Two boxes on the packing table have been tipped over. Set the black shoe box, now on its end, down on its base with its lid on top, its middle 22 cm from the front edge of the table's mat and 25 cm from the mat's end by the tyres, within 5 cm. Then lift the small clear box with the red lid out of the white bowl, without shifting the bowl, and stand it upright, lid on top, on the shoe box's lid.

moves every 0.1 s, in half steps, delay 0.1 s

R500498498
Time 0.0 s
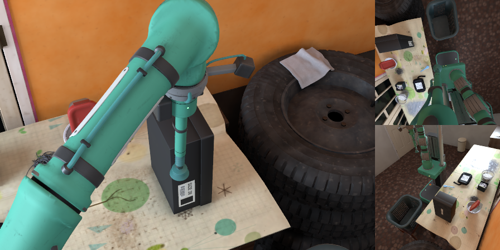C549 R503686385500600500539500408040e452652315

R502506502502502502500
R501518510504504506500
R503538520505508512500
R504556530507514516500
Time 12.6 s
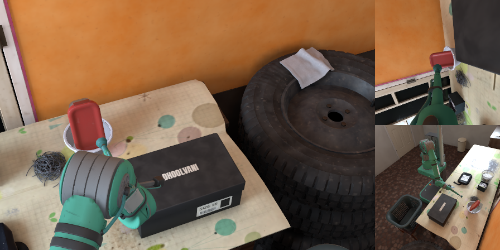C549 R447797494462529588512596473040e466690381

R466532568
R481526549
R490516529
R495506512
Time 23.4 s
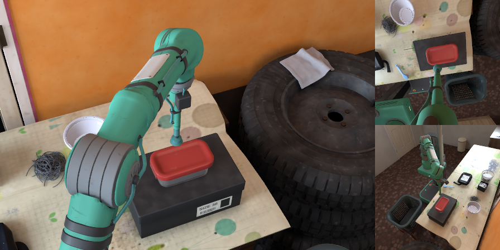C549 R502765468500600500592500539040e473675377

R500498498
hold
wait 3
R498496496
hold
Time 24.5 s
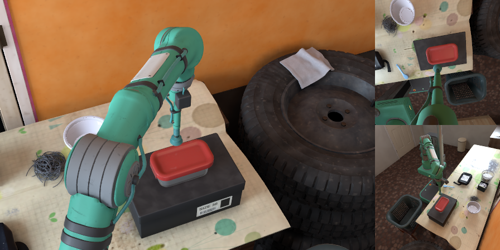C549 R501764467500600500592500539040e472675376

hold
hold
hold
hold
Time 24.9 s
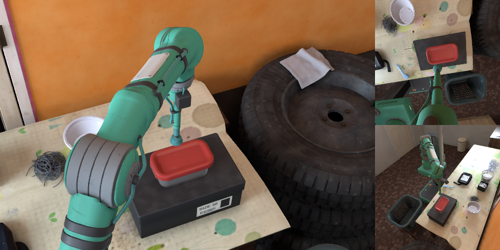C549 R502764467500600500592500539040e472675376

done
